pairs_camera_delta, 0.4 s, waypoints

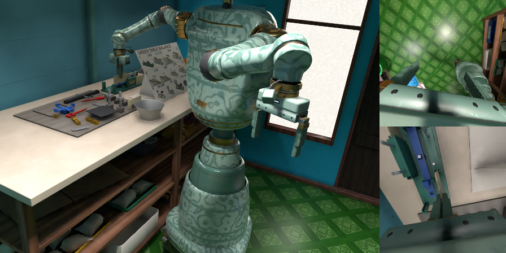R -397 -287 1898, -7 92 39, 88 24 -40, 3. L 205 37 803, -7 92 39, -63 -35 70, 110. Base. Camera 603, 7 -92 -39

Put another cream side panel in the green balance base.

R: position x=+0 y=+10 z=+5 grip=-3 | L: position x=+0 y=+0 z=+0
